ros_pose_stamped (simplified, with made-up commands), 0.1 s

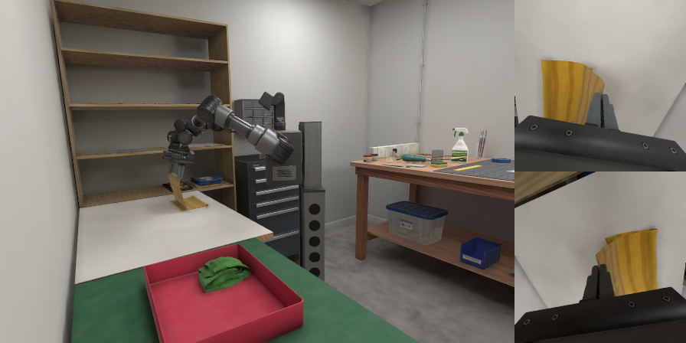R 702 -120 186, 19 11 -98, -84 -50 -22, 2. L 599 56 187, 19 12 -98, 84 49 22, 2. Base. Camera 163 1585 461, 1 -99 -17, -100 -1 -3
right_pose: {position: {x: 0.7017, y: -0.1205, z: 0.1865}, orientation: {x: -0.863, y: 0.493, z: -0.054, w: 0.095}}
right_gripper: {position: 0.0018}
left_pose: {position: {x: 0.5985, y: 0.0563, z: 0.1869}, orientation: {x: 0.494, y: 0.862, z: 0.098, w: 0.053}}
left_gripper: {position: 0.0022}
base: {forward: 0.0000, left: 0.0000, turn_left: 0.000}

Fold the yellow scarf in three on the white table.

right_pose: {position: {x: 0.6826, y: -0.1326, z: 0.1476}, orientation: {x: -0.865, y: 0.494, z: -0.044, w: 0.078}}
right_gripper: {position: 0.0010}
left_pose: {position: {x: 0.5794, y: 0.0448, z: 0.1481}, orientation: {x: 0.495, y: 0.864, z: 0.079, w: 0.045}}
left_gripper: {position: 0.0052}
